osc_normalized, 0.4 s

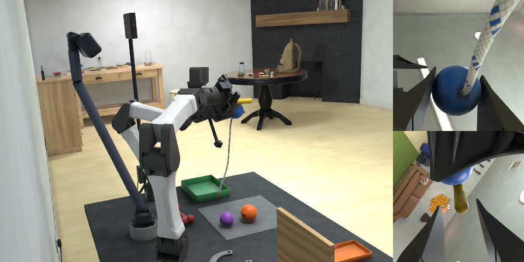R 346 39 427, 87 48 -11, -30 68 67, 47. L 376 83 378, 63 -69 35, 75 66 -3, 59. Camera -27 -1391 704, 16 96 -24, 98 -18 -6

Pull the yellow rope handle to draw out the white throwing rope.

[0.147, 0.088, -0.014, 0.018, -0.002, -0.046, -0.25, 0.000, 0.000, 0.000, 0.000, 0.000, 0.000, -0.30]
